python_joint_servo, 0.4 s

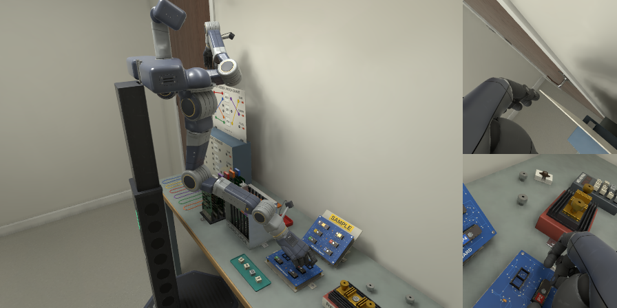R joints 63 -5 -6 78 5 -32 19, 322 -508 58, 29 6 -96, 28 -96 2, 30, tips 16 16 107, 16 78 107, 6 44 74, -10 40 66, -21 39 60. L joints -33 103 47 98 -112 -92 -3, 391 382 645, 0 0 -100, -25 -97 0, 96, tips 15 12 123, 21 -106 124, 4 -106 125, -13 -107 122, -28 -104 102. Torso joints 775. Base. Camera -238 -1166 846, 38 84 -39, 90 -43 -5
right.servo_j([1.101, -0.088, -0.100, 1.363, 0.088, -0.556, 0.324])
right.gripper.move(0.030)
right.move_thumb(0.016, 0.016, 0.107)
right.move_index(0.016, 0.078, 0.107)
right.move_middle(0.006, 0.044, 0.074)
right.move_ring(-0.010, 0.040, 0.066)
right.move_little(-0.021, 0.039, 0.060)
left.servo_j([-0.573, 1.805, 0.816, 1.714, -1.958, -1.602, -0.053])
left.gripper.move(0.096)
left.move_thumb(0.015, 0.012, 0.123)
left.move_index(0.021, -0.106, 0.124)
left.move_middle(0.004, -0.106, 0.125)
left.move_ring(-0.013, -0.107, 0.122)
left.move_little(-0.028, -0.104, 0.102)
torso.move(0.775)
base.move(0.000, 0.000, 0.000)

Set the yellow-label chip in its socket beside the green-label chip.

right.servo_j([1.056, -0.066, -0.051, 1.402, 0.371, -0.693, -0.139])
right.move_thumb(0.016, 0.015, 0.107)
right.move_little(-0.021, 0.039, 0.059)
